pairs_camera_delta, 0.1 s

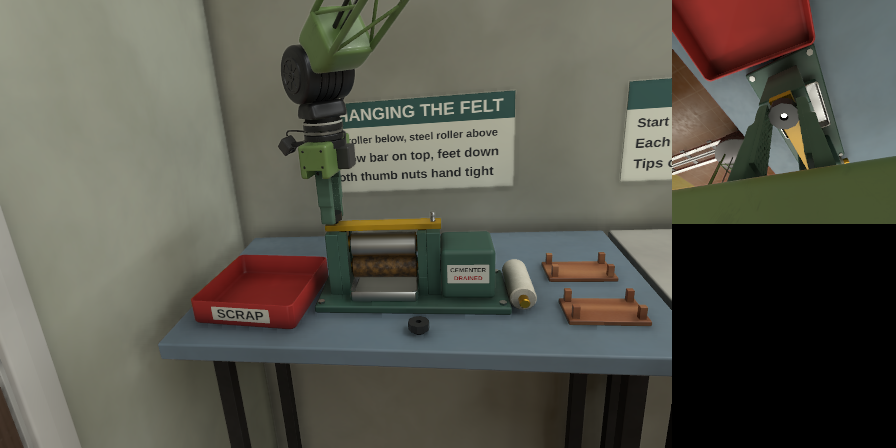R -5 -6 840, 10 94 33, 34 -34 88, 28. Base. Camera 411, -9 -94 -33

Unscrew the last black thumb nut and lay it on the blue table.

position x=+0 y=-1 z=+0 rotation rx=-1.9 ry=-18.8 rz=-6.6 grip=-9 | base forward=+0 left=+0 turn_left=+0.0
